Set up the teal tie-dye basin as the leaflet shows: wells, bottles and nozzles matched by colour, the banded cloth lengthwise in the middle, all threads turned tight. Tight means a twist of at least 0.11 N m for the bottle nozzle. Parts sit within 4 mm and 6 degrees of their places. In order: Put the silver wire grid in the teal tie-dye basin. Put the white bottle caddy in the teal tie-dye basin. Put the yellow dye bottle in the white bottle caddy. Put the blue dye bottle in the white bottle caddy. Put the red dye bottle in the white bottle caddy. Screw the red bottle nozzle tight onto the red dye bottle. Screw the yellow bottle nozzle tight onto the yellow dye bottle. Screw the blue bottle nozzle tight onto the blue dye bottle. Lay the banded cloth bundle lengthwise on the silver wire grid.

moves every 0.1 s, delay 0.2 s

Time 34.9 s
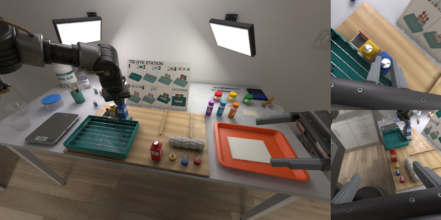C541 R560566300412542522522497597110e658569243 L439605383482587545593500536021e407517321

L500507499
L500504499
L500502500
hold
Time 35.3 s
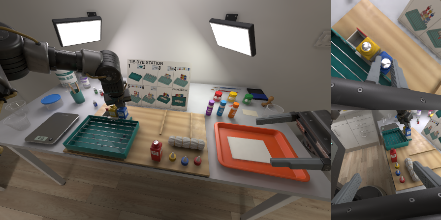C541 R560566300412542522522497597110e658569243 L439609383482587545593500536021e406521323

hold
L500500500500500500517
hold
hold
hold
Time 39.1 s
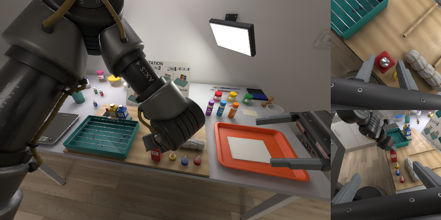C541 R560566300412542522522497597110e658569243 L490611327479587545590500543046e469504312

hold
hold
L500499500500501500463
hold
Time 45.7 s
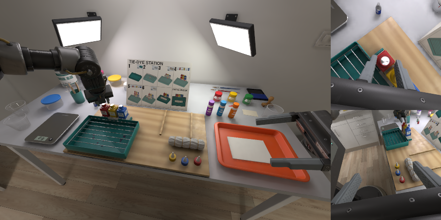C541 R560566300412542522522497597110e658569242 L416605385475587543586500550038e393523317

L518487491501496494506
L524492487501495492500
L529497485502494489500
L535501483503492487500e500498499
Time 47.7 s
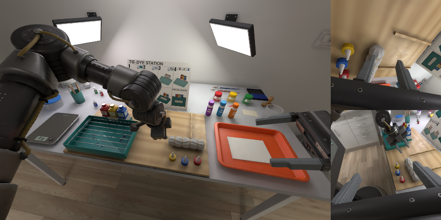C541 R560566300412542522522497597110e658569242 L501613342521590537493463593044e430525329

L544512470479481506500e560507492
L543512470480482508500e562501485
L542510472483484508500e559503482
L535508477489489505500
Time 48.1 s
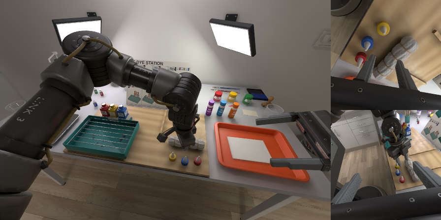C541 R560566300412542522522497597110e658569243 L520618330508599514468490594044e455528328

L525506484495495502500
L513503492498498501500
hold
hold
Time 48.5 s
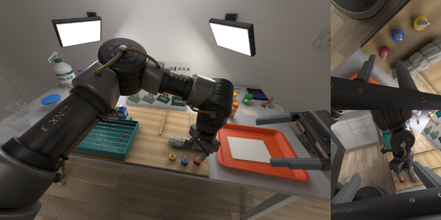C541 R560566300412542522522497597110e658569243 L534621321500600500455500589044e475531322

hold
L500511501
L499522501
L499528500
L500526501
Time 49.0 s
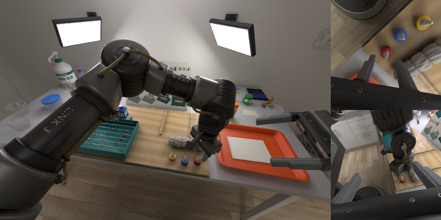C541 R560566300412542522522497597110e658569243 L535623321500600500455500589044e477532322

L500519500
L500512500
L500507500
L500505500
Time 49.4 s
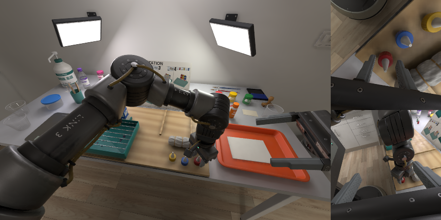C541 R560566300412542522522497597110e658569242 L534633321500600500455500589044e478540323

L499502500501500500500
hold
hold
L500500500500500500471
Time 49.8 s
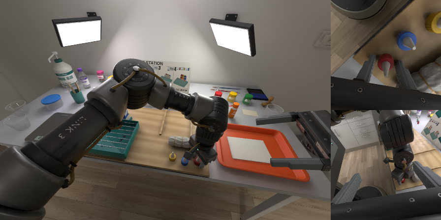C541 R560566300412542522522497597110e658569243 L534636321500600500455500589044e479542323

hold
L500500500
hold
hold
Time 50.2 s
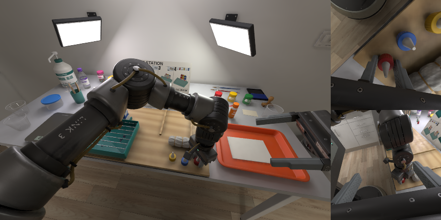C541 R560566300412542522522497597110e658569243 L534636321500600501455500589030e479542323

hold
L500493500
L499487500e498488499
L497481502501499499500e492483501
L494478504502498497500e487483503
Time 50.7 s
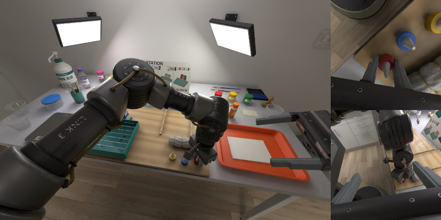C541 R560566300412542522522497597110e658569242 L534635321500600501455500589030e479541323

L490478507503496496500
L485480511504494494500
L479482515506492492500
L472483519509490490500
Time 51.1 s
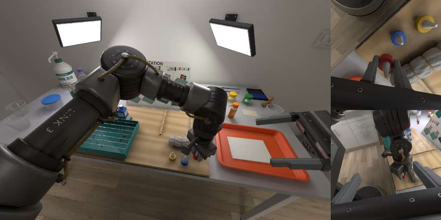C541 R560566300412542522522497597110e658569243 L532627323504600504452498588030e473534324

L468485523511489488500
L465488525512488487500
L460489528512486487500e445496506
L456490530511485489500e448496502
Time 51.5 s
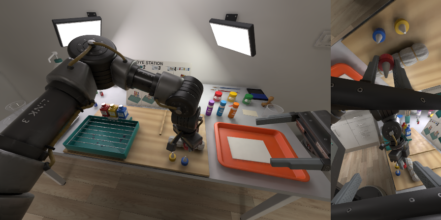C541 R560566300412542522522497597110e658569242 L523620330515598515441496581030e454530329

L453490530508485493500e451496499
L452490529504485497500
L451491528501485499500
L452492527500485499500
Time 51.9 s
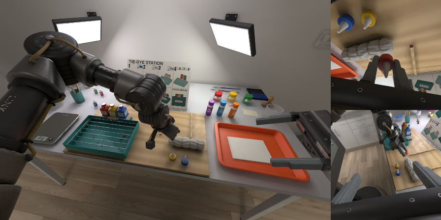C541 R560566300412542522522497597110e658569243 L502615343525589538423495563030e431528330

L451492528500485499500
L451491529500485499500e463495489
L451491528500485499500
L452491527499485499500
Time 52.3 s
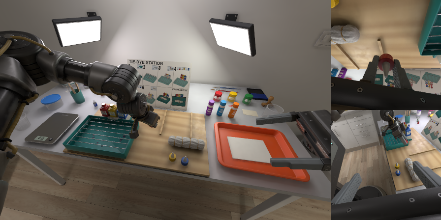C541 R560566300412542522522497597110e658569243 L480611355518588543410496544030e412528327

L452491527499485499500
L452491527498485500500
L450492526492485500500e482495489
L451493523485485500500
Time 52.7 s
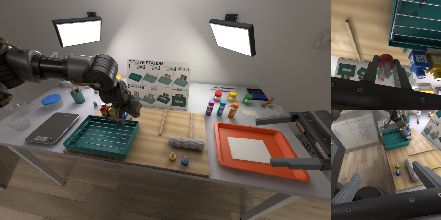C541 R560566300412542522522497597110e658569242 L459607367509589545403498523030e397528321

L452493522481485500500
L452493522478485500500e518489505
L454493521479485500500e530488510
L458492520482486500500e539493513
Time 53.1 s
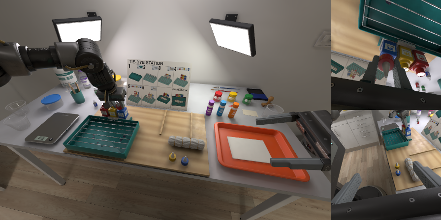C541 R560566300412542522522497597110e658569243 L438604377501596528400501501030e393526319

L464493518488490500500e538499513
L471493516494495500500
L482496510498498501500
hold
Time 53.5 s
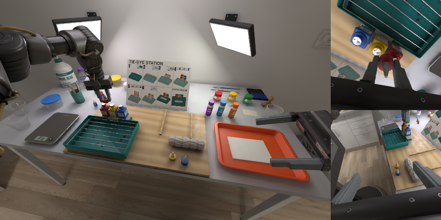C541 R560566300412542522523497597110e658569242 L419601386501600502402501481030e407523324

hold
L500500500
hold
hold
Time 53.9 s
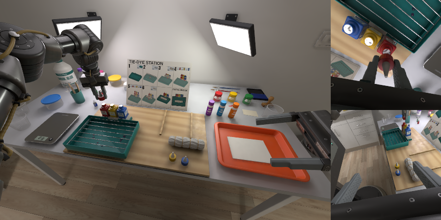C541 R560566300412542522522497597110e658569243 L414600388500600500402500480030e412524326

L501506498
L501512495
L501514495
L500513497
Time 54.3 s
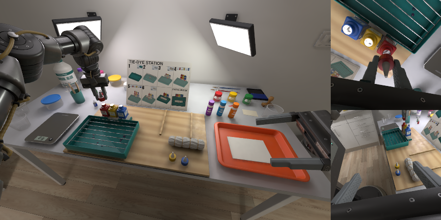C541 R560566300412542522522497597110e658569243 L415602388499600500402499480030e411525326

L500511499
L500509499
L500506499
L500504500
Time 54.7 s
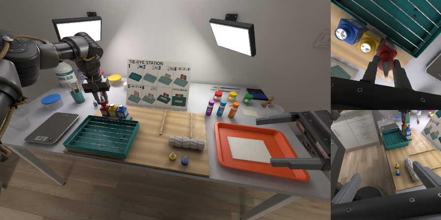C541 R560566300412542522522497597110e658569243 L415607387500600500402500480030e408527326

L500502500
hold
hold
L500501500499523500500
L500501500499546500500
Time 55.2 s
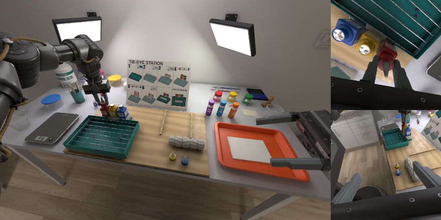C541 R560566300412542522522497597110e658569243 L415609386500600500402500480030e407528326

L500501500500555500500
L500501499500555500500
L500501500499556500500e503498500
L500501500499556501500e502502501
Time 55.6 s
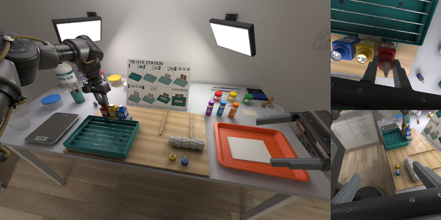C541 R560566300412542522522497597110e658569243 L415609387500600500406500533030e407526325

L500501500500556501500e500502501
L499501500500555500500e499502501
L499501500499556500500e500502500
L499501500500556501500
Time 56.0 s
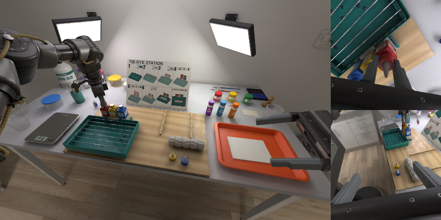C541 R560566300412542522522497597110e658569243 L415609386500600500461500592030e408526325

L500501500500556501500e500500500
L499501500500555501500
L499501501500556500500e500502501
L500501501500555500500e500503501
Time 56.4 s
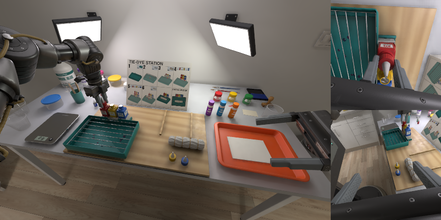C541 R560566300412542522522497597110e658569243 L415609386500600500542500591030e408526325

L500501501500556500500
L500501500500557500500e499500500
L500501500500556500500e499503501
L500501500500556500500e500501501
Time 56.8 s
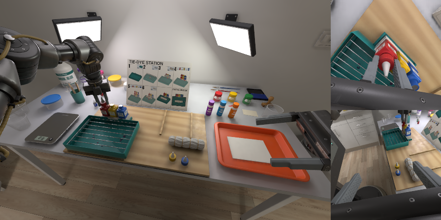C541 R560566300412542522522497597110e658569243 L415609386500600500596500529030e408525325

L500501500500556500500e499500500
L501501500500552500510
L501501500500531500508
L501501500500512500500
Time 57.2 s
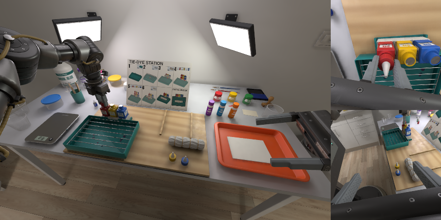C541 R560566300412542522522497597110e658569243 L415609386500600500585500447030e408526325

hold
L500500500500496499500
L500499500500476499500
L500500500500455500500
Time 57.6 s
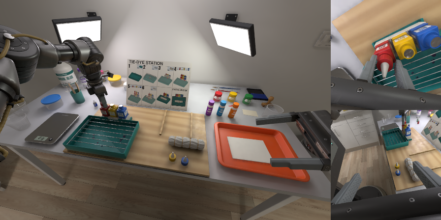C541 R560566300412542522522497597110e658569242 L415609386499600500566500425038e408525325

L499500500500446500500
L499500500500445500500
L500500500500445500500
L501500500500445500500e500502500
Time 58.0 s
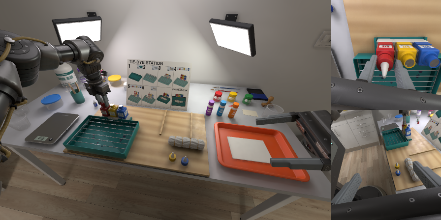C541 R560566300412542522522497597110e658569242 L415609386500600500596500472038e407528326

L500500500500445501500e500498498
L500499500501444501500e500497499
L500500500501444500500e499500500
L500500499500444500500e500500500
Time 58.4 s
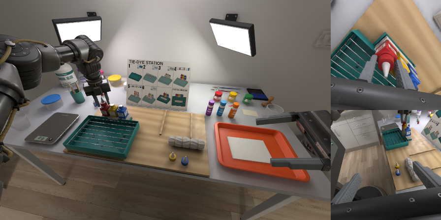C541 R560566300412542522522497597110e658569242 L415609386500600500585500552038e407530326

L500500499500444500500e501499500
L500500500500445500500e500500499
L500500500500445500500e501501500
L500500500500444500500e500500499
